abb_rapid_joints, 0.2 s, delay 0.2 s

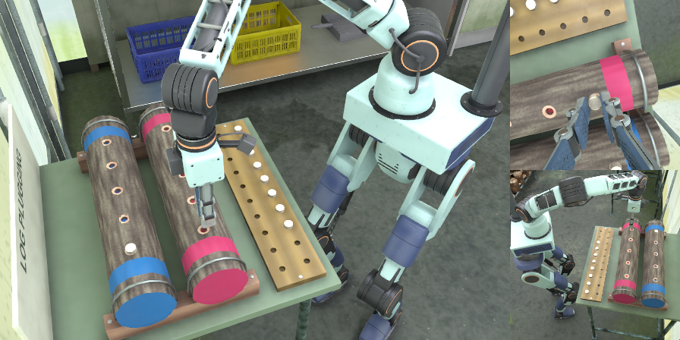R joints -130 -53 -112 93 -51 71 52, 553 -69 183, 0 0 -100, 40 91 0, 18. Torso joints 358. Base. Camera 893 420 887, -49 -51 -71, -72 69 0
MoveAbsJ [-130.0,-53.2,-112.2,92.6,-51.4,70.9,52.0], vmax, fine, tool0;
g_MoveTo 18.1;
Set_torso [358.1];
Set_base [0.0,0.0,0.0];

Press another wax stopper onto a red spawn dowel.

MoveAbsJ [-130.9,-54.4,-113.4,91.7,-52.8,69.9,52.1], vmax, fine, tool0;
g_MoveTo 0.4;
